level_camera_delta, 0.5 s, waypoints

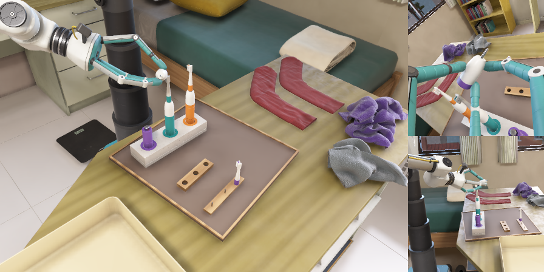R -89 419 665, 94 33 -6, -32 82 -48, 30, tips 0 -23 199, 18 9 198, -19 9 198. Camera 690, 3 67 74, 100 -4 0

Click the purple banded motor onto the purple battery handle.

R459566498428476480485t500523493i486481493m511483494
